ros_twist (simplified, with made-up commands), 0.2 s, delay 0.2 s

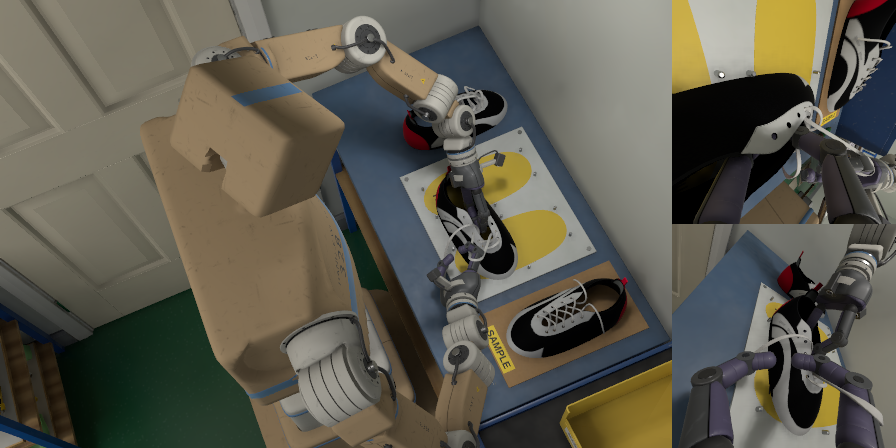R 340 5 75, 32 85 -42, 82 -2 58, 15, tips 0 -16 130, 0 16 131. L 416 46 51, -5 -69 -72, 10 -72 69, 0, tips 0 6 147, 0 -4 147. Base. Camera 51 -580 1660, 5 43 -90, 92 -37 -12

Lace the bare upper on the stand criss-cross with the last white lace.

right_twist: {linear: {x: -0.022, y: -0.011, z: 0.003}, angular: {x: 0.00, y: 0.12, z: -0.10}}
right_gripper: {position: 0.015}
right_thumb: {thumb_x: 0.000, thumb_y: 0.000, thumb_z: 0.000}
right_index: {index_x: 0.000, index_y: 0.000, index_z: 0.000}
left_twist: {linear: {x: 0.000, y: 0.000, z: 0.000}, angular: {x: 0.00, y: 0.00, z: 0.00}}
left_gripper: {position: 0.000}
left_thumb: {thumb_x: 0.000, thumb_y: 0.000, thumb_z: 0.000}
left_index: {index_x: 0.000, index_y: 0.000, index_z: 0.000}
cmd_vel: {linear: {x: 0.000, y: 0.000}, angular: {z: 0.00}}
